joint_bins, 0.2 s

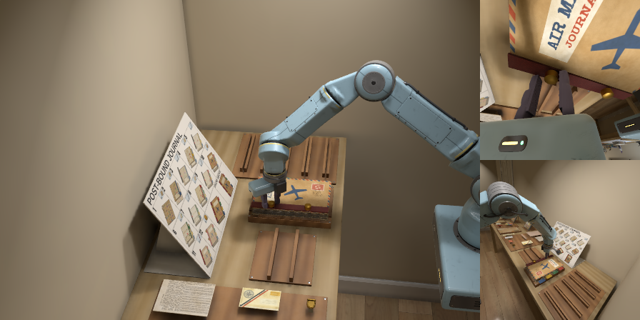R joints 25 54 30 86 -47 56 -124, 643 -70 65, 0 1 -100, -82 -58 -1, 30. Torso joints 585. Base. Camera 455 1250 1240, 17 -78 -61, -98 -17 -5

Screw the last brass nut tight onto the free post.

148 141 165 124 85 149 62 106 127 128 128 128
